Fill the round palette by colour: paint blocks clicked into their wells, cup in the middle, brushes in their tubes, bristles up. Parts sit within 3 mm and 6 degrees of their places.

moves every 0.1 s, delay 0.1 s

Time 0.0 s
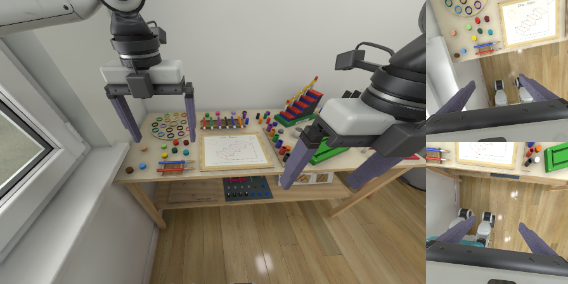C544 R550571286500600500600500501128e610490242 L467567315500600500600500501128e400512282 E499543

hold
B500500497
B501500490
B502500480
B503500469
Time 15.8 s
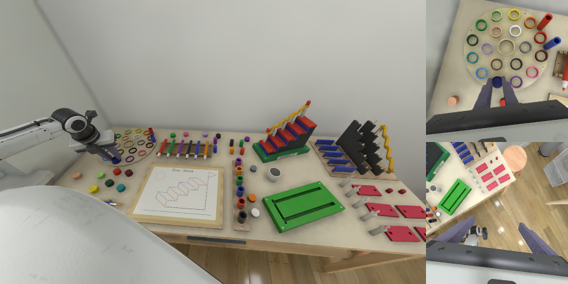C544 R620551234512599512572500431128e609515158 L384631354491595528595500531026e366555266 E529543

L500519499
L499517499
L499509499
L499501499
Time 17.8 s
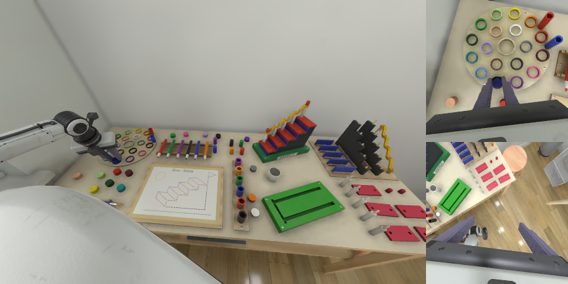C544 R620551234512599512572500431128e609515157 L384632355490595529595501531026e366555266 E529543

L500496500
hold
hold
L500498500
L500500500
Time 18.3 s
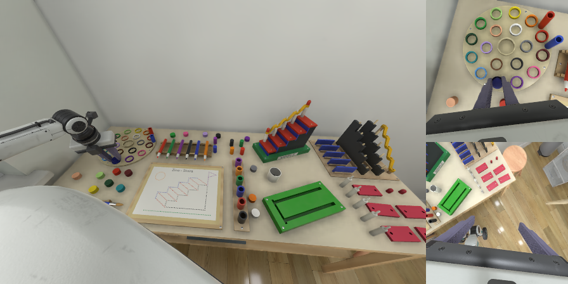C544 R620550234512599512572500431128e610514157 L384632354491596528595500531026e366555265 E529543

hold
L500501500
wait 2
L500501500500500499511
hold
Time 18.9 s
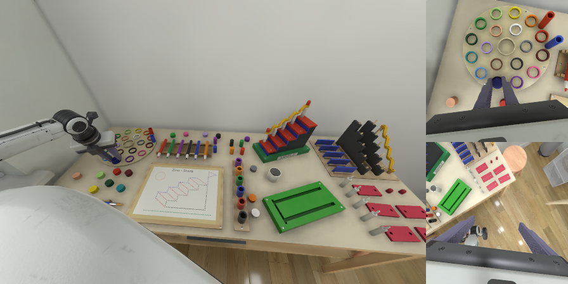C544 R620550234512599512572500431128e609514157 L384632354491596528595500531026e366555266 E529543

hold
hold
L500495500
L500487500
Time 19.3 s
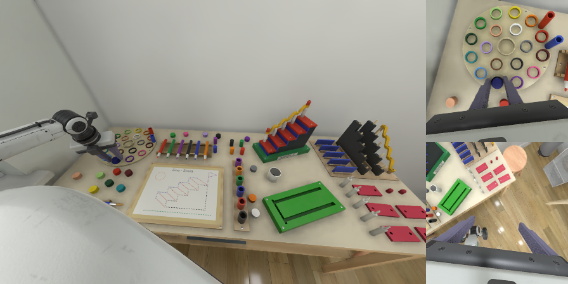C544 R620550234512599512572500431128e610514157 L384632354491596528595500531037e366555265 E529543

L503480494e499503492
L508475484499499500500e499505488
L512478476497496499500e499504487
L516489470494494498500e499502490
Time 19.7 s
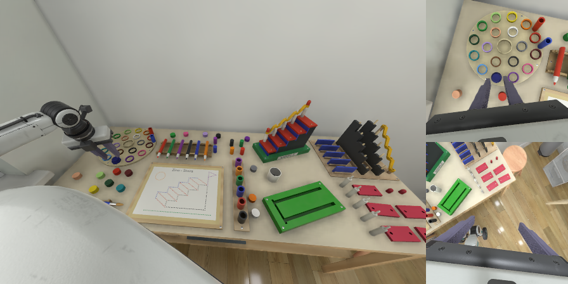C544 R620550234512599512572500431128e610514157 L386622350491596527595500532037e365556262 E529543

L514498472494494498500e499500492
L509501481496496499500e500501496
L505501490
hold
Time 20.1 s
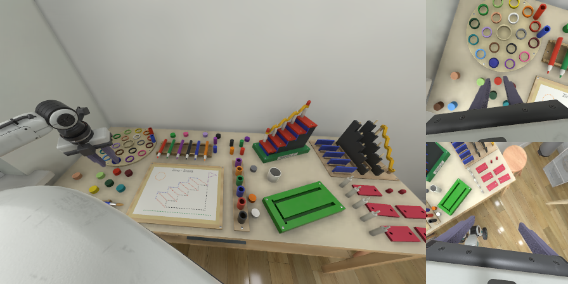C544 R620550234512599512572500431128e610514157 L392621339492598520592500539037e365557258 E529543

hold
hold
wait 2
L500509500
L500518500
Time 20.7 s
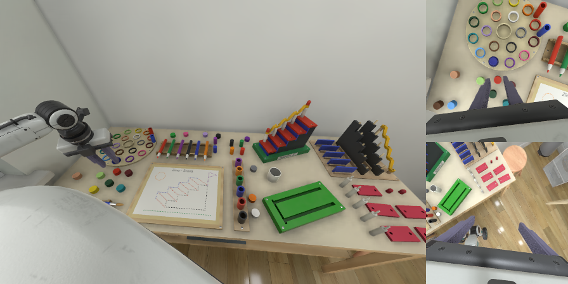C544 R620550234512599512572500431128e610514157 L392621339492598520592500539037e365557258 E529543

L500523500499500500500
L500524500
L500519500e501504502
L500512500e500504498
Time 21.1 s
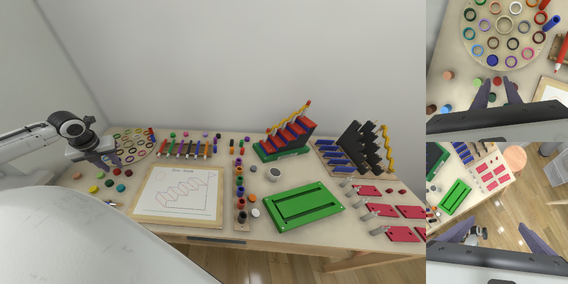C544 R620550234512599512572500431128e610514157 L392630339492598518592500539037e365556259 E529543

L500505500
hold
hold
L500500500
hold
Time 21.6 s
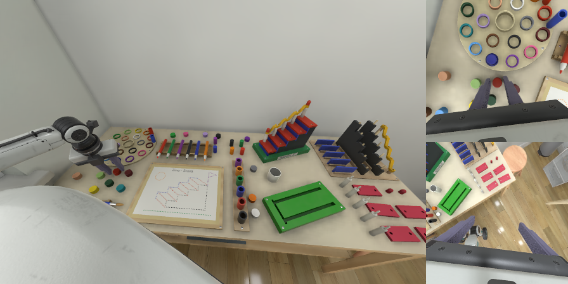C544 R620550234512599512572500431128e610514157 L392634339492598519592500539037e365557259 E529543

hold
L500500500500500500463
hold
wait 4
L500496500
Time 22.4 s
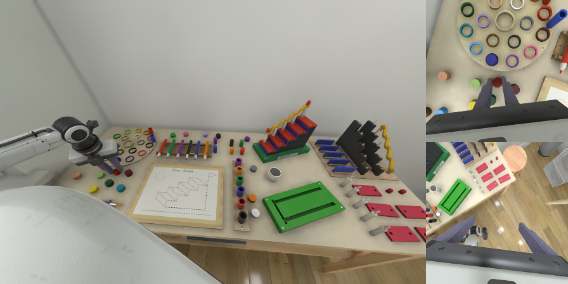C544 R620550234512599512572500431128e610514157 L392634339492598519592500539026e365557259 E529543

L500488500
L502478504
L504469510
L508469523500500500500
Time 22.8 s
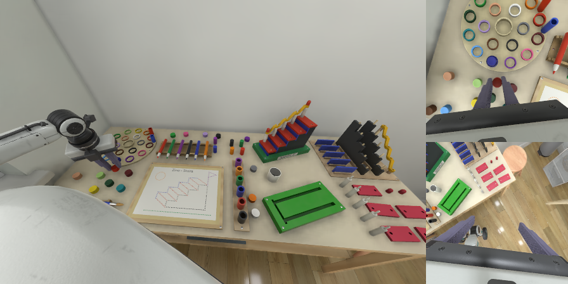C544 R620550234512599512572500431128e610514157 L392626340492598519592500539026e365556259 E529543

L513476538e506490540
L517485547e511486550
L518493550
L518498551
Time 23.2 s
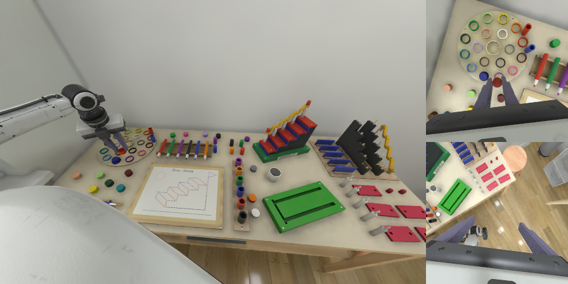C544 R620550234512599512572500431128e610514157 L399617357492598518592500539026e368551275 E529543

L518500551
L518502552
L518505551
L516510545
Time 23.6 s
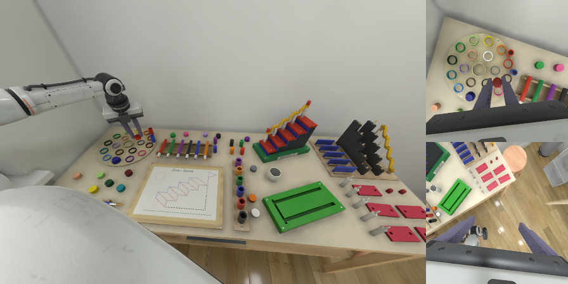C544 R620550234512599512572500431128e610514157 L407617380492598518592500539026e379541298 E529543

L512516535e531494530
L507518523
L502515511
L500510503
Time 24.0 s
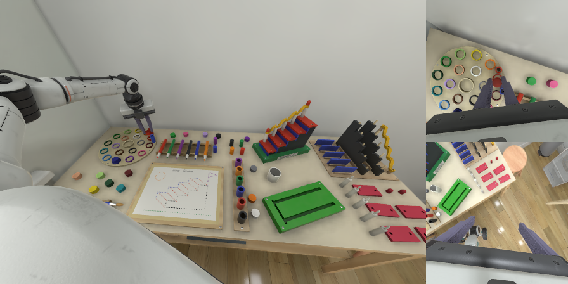C544 R620550234512599512572500431128e609514157 L411624394492598518592500539026e393538312 E529543

hold
hold
L499500499
hold
hold
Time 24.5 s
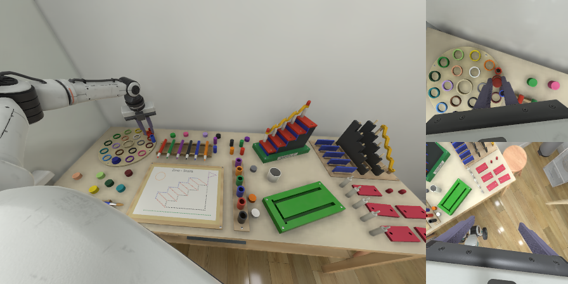C544 R620550234512599512572500431128e610515157 L412626394492598519592500539026e394539313 E529543

hold
L499507500
L499514499
L500515499
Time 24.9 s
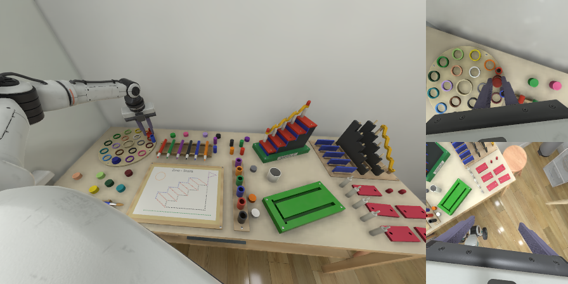C544 R620550234512599512572500431128e610515157 L411628394492598519592500539026e394539313 E529543

L500514500
L500518499
L500522498
L499524497
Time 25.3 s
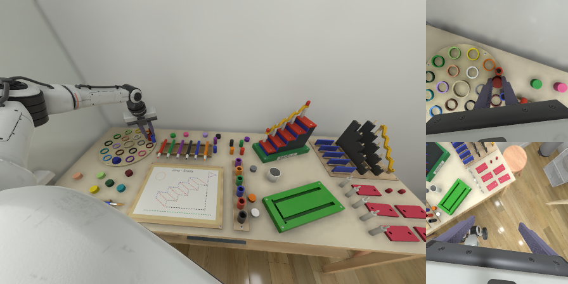C544 R620551234512599512572500431128e609515158 L411632395492598520592499539026e394541314 E529543

R498500504500500500500 L499522497
L499510498
R499499504 L499500499
L499497499
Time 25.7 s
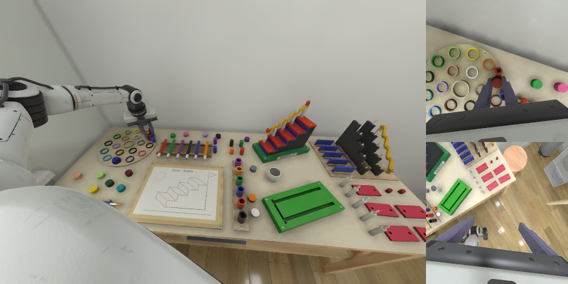C544 R620551234512598513572500431128e610515157 L411632394492598520592499539026e394541313 E529543

hold
hold
hold
L500499499
L500500499
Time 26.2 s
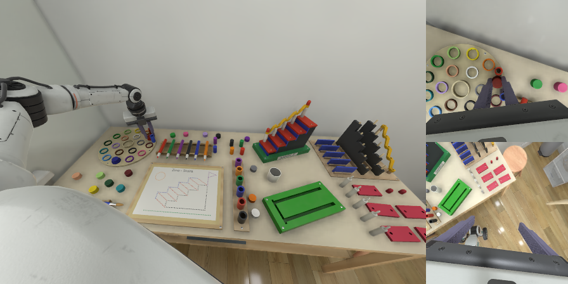C544 R620550234512599513572500431128e610515157 L411632394492598519592499539026e394541313 E529543

L499501499
hold
hold
L499501499500500500511
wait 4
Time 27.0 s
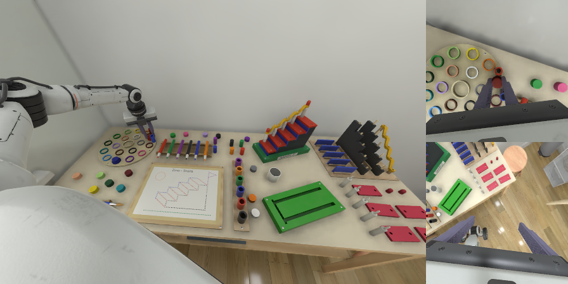C544 R620550234512599513572500431128e610515157 L411632394492598519592499539030e394542313 E529543

hold
L501496501
L501490501e500494499
L503482501501501501500e498491498
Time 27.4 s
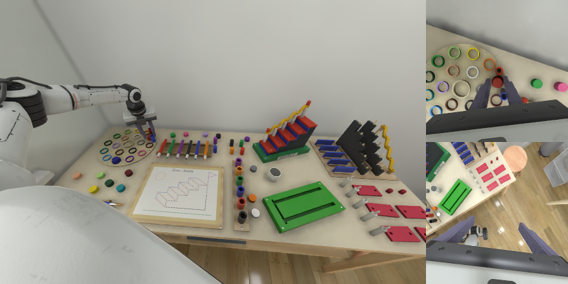C544 R620550234512599513572500431128e610515157 L411631394492598519592499539037e394541313 E529543

L508474502502502501500
L518475504504503502500
L531482507507505503500
L540490510510507504500
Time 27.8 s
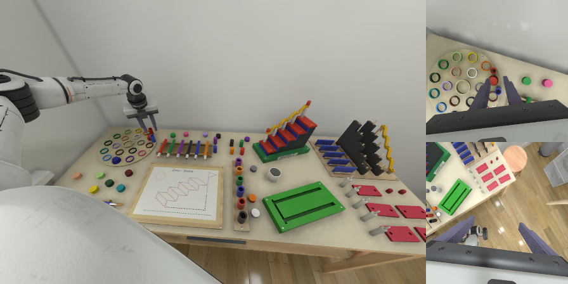C544 R620550234512599513572500431128e610515157 L417621395491596525594500535037e393538312 E529543

L543496510511508503500
L540499509509507502500
L533500508507505502500e515495510
L524502506504504501500
